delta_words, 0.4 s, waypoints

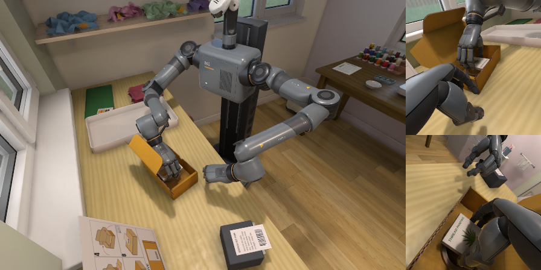R -157 732 566, -1 100 -2, 67 0 -74, 65, tips 17 2 124, 27 83 125, 6 84 125, -16 84 121. L 28 704 508, -7 90 42, 100 7 1, 15, tips 17 -24 124, 25 -69 125, 6 -44 75, -13 -40 67. Base. Camera 783, -1 69 73, 100 2 0

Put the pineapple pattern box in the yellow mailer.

R down 18 near 1 tipaway 0 close 15t501508500i500496500m500497500r500499500 L right 0 open 1t499500500i500500500m500500500r500500500 B500500500
